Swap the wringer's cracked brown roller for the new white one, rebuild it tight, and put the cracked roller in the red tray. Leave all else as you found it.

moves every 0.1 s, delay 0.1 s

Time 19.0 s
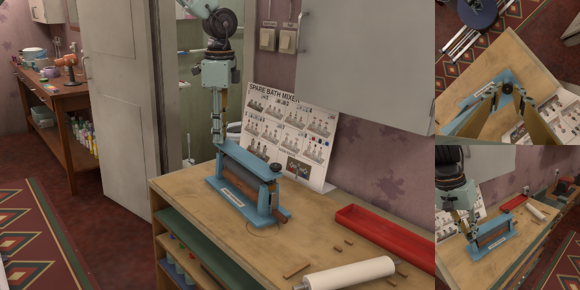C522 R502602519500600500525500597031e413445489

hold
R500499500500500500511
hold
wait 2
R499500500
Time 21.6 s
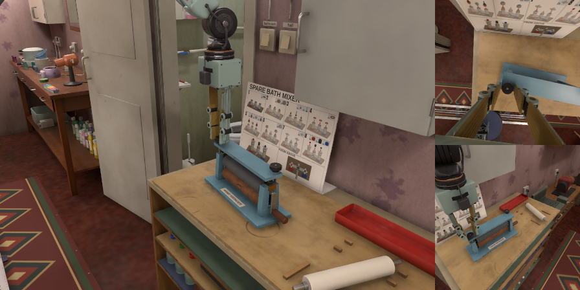C522 R502602518500600500548500412042e413445489

R500500500500541500500
R500500500500540500500
R500501500500540500500
R500500500501541500500
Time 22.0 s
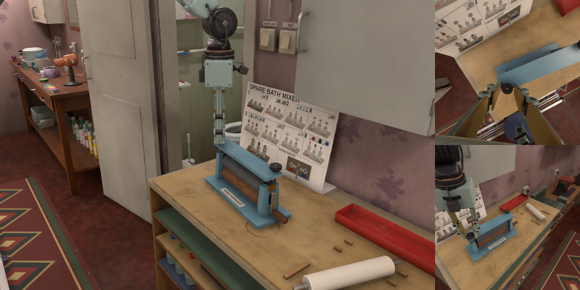C522 R502602519500600500482500402042e413445489

R500500500501540500500
R500500500500540500500
R500500500500541500500
R500500500500540500500
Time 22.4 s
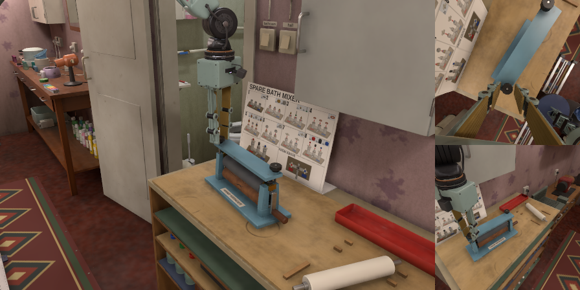C522 R502602519500600500429500430042e413445489

R500500500500540500500
R500500501500540500500
R500500500500541500500
R500500500500541500500
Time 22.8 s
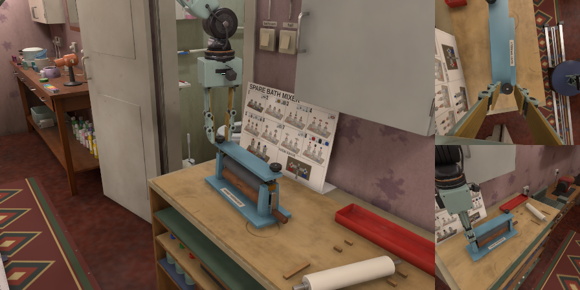C522 R502602519500600500403500475042e413445489

R500500500500540500500
R500500500500540500500
R500500500500541500500
R500500500500534500500
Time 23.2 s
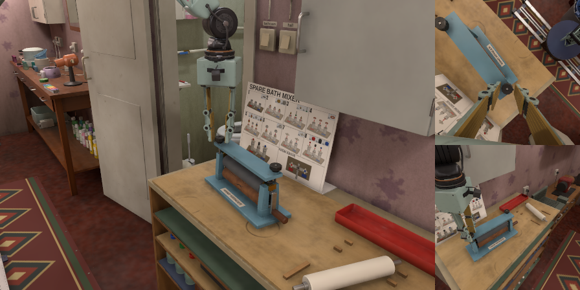C522 R502602519500600500409500542042e413445489

R500500500500518500500
hold
hold
hold
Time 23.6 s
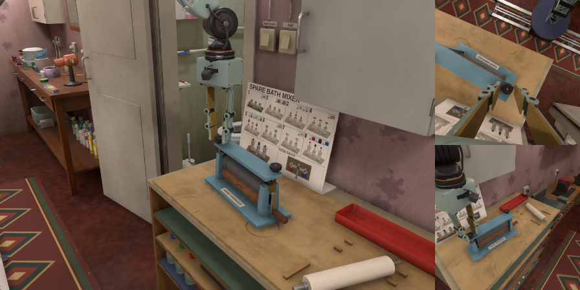C522 R502602519500600500422500563042e413446489

R500499500500500500460
R500500500500500500460
R500500500500500500460
R500500500500500500462
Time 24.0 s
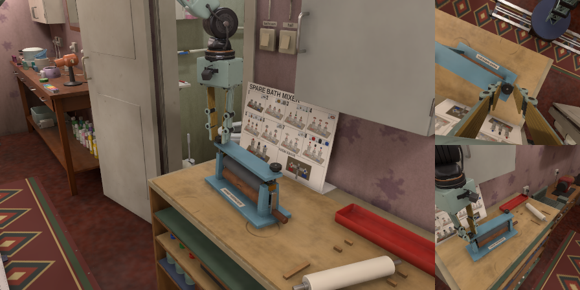C522 R502602519500600500422500562032e413445489

hold
hold
R500500500500494500500
R500500500500478500500
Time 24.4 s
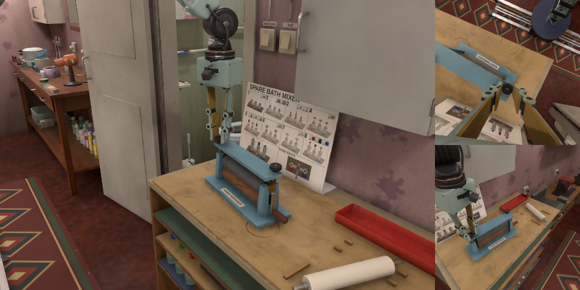C522 R502602519500600500420500560031e413445489

R500500500500465500500
R500500500500460500500
R500500500500460500500
R500500500500459500500
